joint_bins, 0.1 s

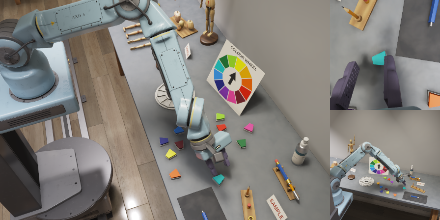R joints 17 69 -43 89 81 20 139, 513 -485 731, 18 -51 -84, -95 -31 -1, 38. Torso joints 468. Camera 271 -939 1576, 16 64 -75, 95 -32 -7

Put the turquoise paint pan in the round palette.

129 130 131 127 135 125 122 135 128
